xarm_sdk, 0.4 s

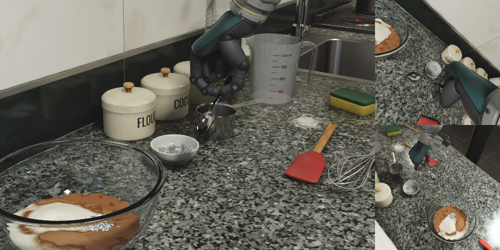R 527 -444 132, -12 16 -98, 70 -69 -20, 0, tips 17 37 106, 19 53 108, 7 45 64, -10 42 57, -22 41 52. Camera 747 263 391, -21 -90 -38, -98 22 2
arm.set_servo_cartesian([526.7, -444.4, 131.8, -168.6, -1.5, 44.9])
arm.set_gripper_position(0)
arm.move_thumb(17.3, 37.0, 106.1)
arm.move_index(18.9, 53.3, 107.8)
arm.move_middle(6.8, 44.6, 64.5)
arm.move_ring(-10.5, 42.4, 57.0)
arm.move_little(-21.8, 41.4, 51.9)

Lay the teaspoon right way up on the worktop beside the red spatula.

arm.set_servo_cartesian([449.1, -478.4, 85.4, -170.0, -12.4, 42.2])
arm.set_gripper_position(3)
arm.move_thumb(18.1, 41.5, 103.5)
arm.move_index(19.9, 50.2, 105.8)
arm.move_middle(6.8, 44.1, 64.9)
arm.move_ring(-10.2, 42.1, 57.1)
arm.move_little(-21.4, 41.3, 52.6)
